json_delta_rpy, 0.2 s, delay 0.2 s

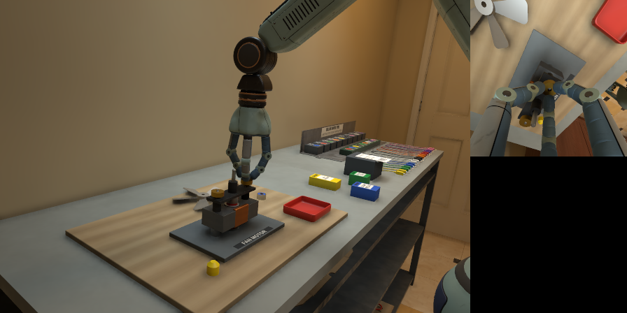R 471 93 138, 0 0 -100, -100 -1 0, 14, tips 0 -15 147, 13 9 147, -12 8 146. Base. Camera 44 697 353, 59 -77 -24, -78 -62 7

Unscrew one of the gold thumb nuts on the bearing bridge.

{"arm": {"position": {"x": 0.3, "y": -0.3, "z": 5.7}, "rotation": {"roll": -0.2, "pitch": 0.0, "yaw": -2.2}, "grip": 0.16, "thumb": {"thumb_x": 0.0, "thumb_y": -5.1, "thumb_z": 0.2}, "index": {"index_x": 3.9, "index_y": 2.1, "index_z": -0.1}, "middle": {"middle_x": -4.9, "middle_y": 2.9, "middle_z": -0.3}}}
